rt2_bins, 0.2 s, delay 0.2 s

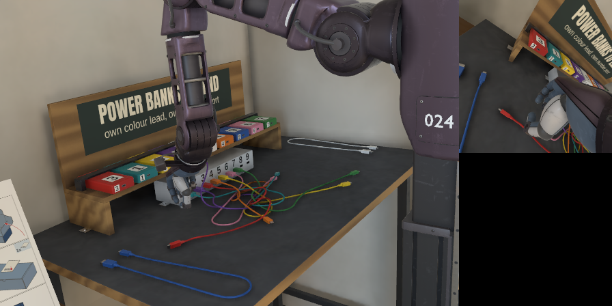R 61 -557 927, 1 0 -100, -42 -91 0, 11, tips 15 23 90, 14 56 91, 6 36 62, -8 34 55, -18 32 50. Base. Camera 756 123 1322, -76 -59 -29, -59 80 -9

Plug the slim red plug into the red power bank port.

0 128 128 122 128 128 128 221 128 128 128 128 128 128 128 128 128 128 128 128 128 128 128 128 128 128
